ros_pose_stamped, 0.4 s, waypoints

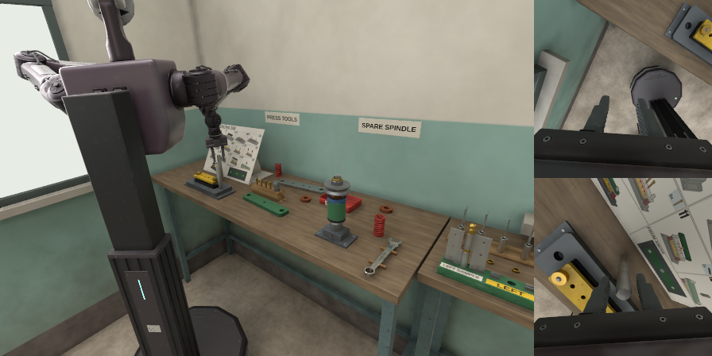R 562 -101 128, 0 0 -100, 35 -94 0, 37. L 441 272 316, 0 0 -100, -27 -96 0, 38. Base. Camera -808 -507 561, 92 10 -37, 8 -99 -8
right_pose: {position: {x: 0.5624, y: -0.1015, z: 0.1281}, orientation: {x: 0.984, y: 0.179, z: -0.001, w: 0.001}}
right_gripper: {position: 0.0374}
left_pose: {position: {x: 0.4408, y: 0.2720, z: 0.3157}, orientation: {x: 0.991, y: -0.135, z: 0.000, w: 0.002}}
left_gripper: {position: 0.0384}
base: {forward: 0.0000, left: 0.0000, turn_left: 0.000}

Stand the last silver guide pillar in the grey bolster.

right_pose: {position: {x: 0.5619, y: -0.1013, z: 0.1214}, orientation: {x: 0.984, y: 0.180, z: 0.003, w: -0.002}}
right_gripper: {position: 0.0004}
left_pose: {position: {x: 0.4404, y: 0.2724, z: 0.3158}, orientation: {x: 0.991, y: -0.135, z: 0.000, w: 0.002}}
base: {forward: -0.0001, left: 0.0001, turn_left: 0.000}
